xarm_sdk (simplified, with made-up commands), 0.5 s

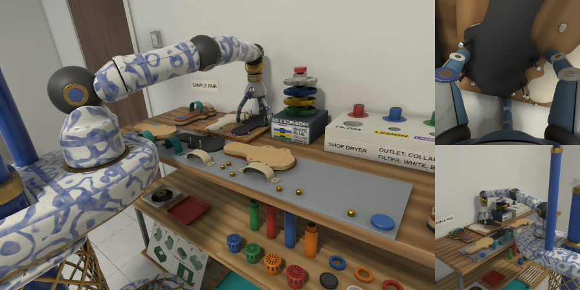R 701 -50 32, 0 1 -100, 20 98 1, 136, tips 0 -76 147, 66 38 146, -66 38 146. Base. Camera -159 -640 370, 66 64 -40, 66 -74 -10
arm.set_servo_cartesian([700.9, -50.3, 32.2, 179.5, -0.3, 168.7])
arm.set_gripper_position(816)
arm.move_thumb(0.0, -76.4, 146.8)
arm.move_index(65.9, 38.2, 146.4)
arm.move_middle(-65.8, 38.1, 146.5)
base.move(0.0, 0.0, 0.0)

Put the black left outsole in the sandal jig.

arm.set_servo_cartesian([681.6, -48.6, 86.7, 179.4, -0.2, 153.8])
arm.move_thumb(0.0, -76.0, 147.0)
arm.move_index(66.0, 37.6, 146.3)
arm.move_middle(-65.8, 38.3, 146.4)
